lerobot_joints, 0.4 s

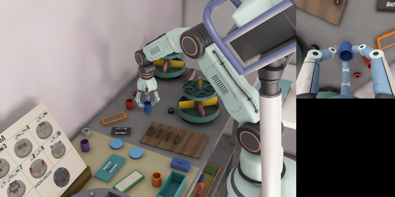R joints 28 32 87 6 53 -22, 474 -256 74, 0 0 -100, 99 -17 0, 32, tips 0 -22 146, 21 12 146, -21 13 146. Torso joints 222. Base. Camera -8 947 1025, 30 -76 -58, -94 -35 -3
{"j1.pos": 27.8, "j2.pos": 31.8, "j3.pos": 86.8, "j4.pos": 6.2, "j5.pos": 52.7, "j6.pos": -21.6, "grip.pos": 22, "thumb_x.pos": 0.0, "thumb_y.pos": -22.0, "thumb_z.pos": 146.4, "index_x.pos": 21.0, "index_y.pos": 12.3, "index_z.pos": 146.1, "middle_x.pos": -21.4, "middle_y.pos": 12.6, "middle_z.pos": 146.0, "t1.pos": 222.0, "forward.pos": 0.0, "left.pos": 0.0, "turn_left.pos": 0.0}

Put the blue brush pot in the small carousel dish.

{"j1.pos": 34.3, "j2.pos": 22.7, "j3.pos": 89.7, "j4.pos": 6.8, "j5.pos": 59.5, "j6.pos": -27.8, "grip.pos": 12, "thumb_x.pos": 0.0, "thumb_y.pos": -15.0, "thumb_z.pos": 144.4, "index_x.pos": 12.1, "index_y.pos": 7.3, "index_z.pos": 143.1, "middle_x.pos": -14.4, "middle_y.pos": 7.6, "middle_z.pos": 143.0, "t1.pos": 222.0, "forward.pos": 0.0, "left.pos": 0.0, "turn_left.pos": 0.0}
